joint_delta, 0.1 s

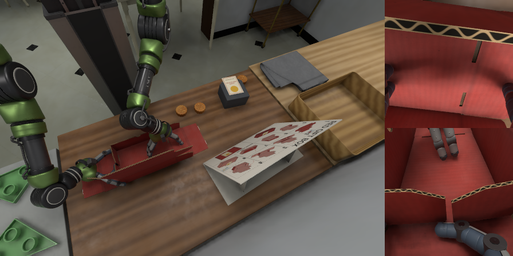R joints 12 13 43 34 -110 -36, 399 -113 16, 6 82 -57, 100 -5 4, 106, tips 0 -85 141, 12 86 140, -12 -9 131. L joints -35 -3 81 -38 -92 -47, 411 90 18, 24 -3 -97, 1 100 -2, 126, tips 0 76 145, 12 -74 147, -12 -74 147. Torso joints 760. Base. Camera 701 58 736, -41 23 -88, 43 90 3

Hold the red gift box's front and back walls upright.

R495502493508518501484t500499499i500482508m500497498 L495511461502516519492t500475507i500514505m500500500 T498 B500500500
